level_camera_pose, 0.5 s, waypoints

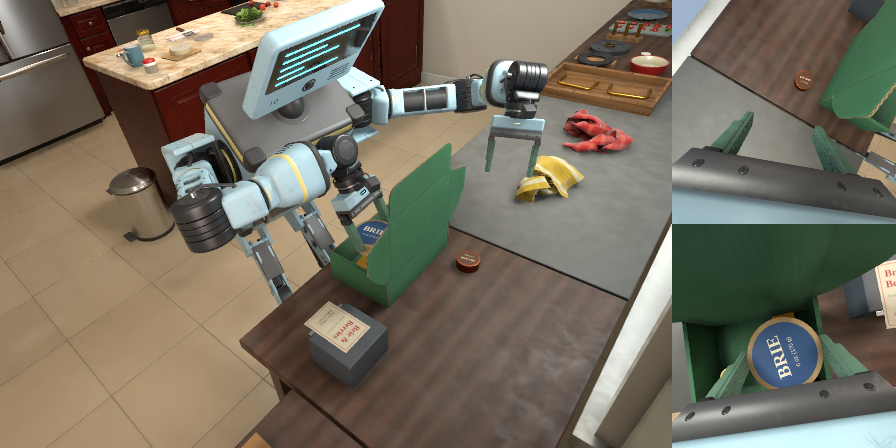R 20 663 760, 32 91 -26, -63 0 -78, 94. L 351 607 888, -18 88 -43, -92 0 39, 82. Base. Camera 803, -6 64 77, 99 10 0
R505666440532591474437500422094 L588652472482588457408500539082 B500500500

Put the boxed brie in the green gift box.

R522670460534591476444500417090 L588652472481588457408500539082
